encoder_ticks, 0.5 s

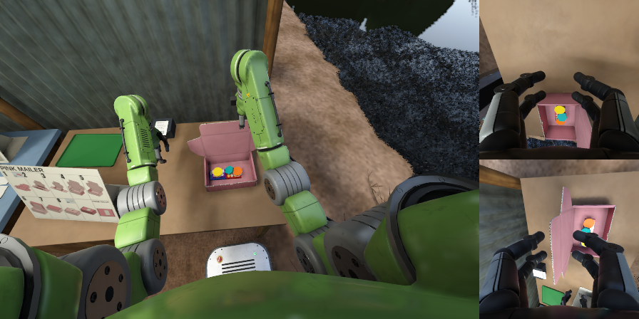R joints -14 5 72 53 112 151 -51, 587 -96 369, 29 -2 -96, -96 1 -29, 43, tips 18 -30 146, 18 30 147, -18 30 147, -18 -29 147. L joints 9 12 51 48 115 153 -79, 557 279 221, -7 0 -100, 99 -9 -7, 44, tips 18 30 147, 18 -30 146, -18 -30 147, -18 30 146. Torso joints 804. Base. Camera 102 -9 856, 52 -7 -85, -14 -99 0
1891,2106,2872,2647,3324,3761,1469,43,18,-30,146,18,30,147,-18,30,147,-18,-29,147,2153,2184,2624,2593,3357,3783,1150,44,18,30,147,18,-30,146,-18,-30,147,-18,30,146,804,0,0,2048

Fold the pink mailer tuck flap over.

1827,2255,2703,2628,3382,3679,1596,44,19,-30,147,18,30,146,-18,30,147,-18,-30,146,2178,2404,2413,2543,3651,3682,1337,44,18,30,147,18,-30,146,-18,-30,146,-18,30,146,800,0,0,2048
